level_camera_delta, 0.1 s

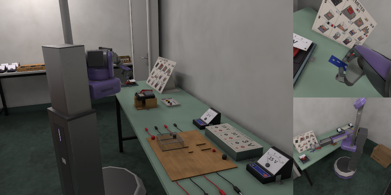R -195 492 2138, 1 100 -1, 100 -1 -5, 3, tips 17 30 105, 18 64 105, 7 33 70, -8 29 64, -17 31 56. Base. Camera 606, -1 31 95, 100 4 0

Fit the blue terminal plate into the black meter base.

R467523559501487500497t500505498i501493496m500500500r500500499l500500501 B500500500
